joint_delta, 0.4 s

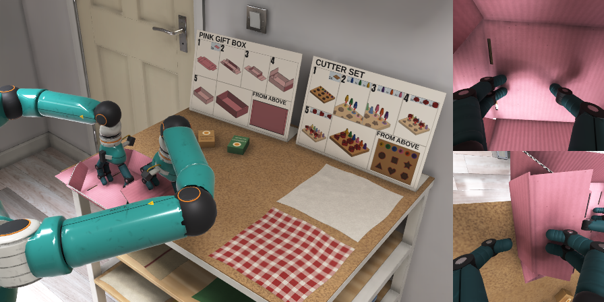R joints 113 68 -72 99 107 -77 -35, 539 -127 70, 0 30 -95, 0 95 30, 48, tips 0 -32 129, 12 33 131, -12 33 131. L joints 113 47 -73 92 -89 91 -19, 534 61 18, 0 1 -100, 1 -100 -1, 69, tips 0 43 144, 12 -43 145, -12 -43 145. Torso joints 344. Base. Camera -197 -973 897, 65 55 -53, 64 -76 0

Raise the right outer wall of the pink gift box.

R515555494492535476446501t500500501i500501500m500499499 L488499498499493490497502t500504501i500500500m500502502 T498 B500500500
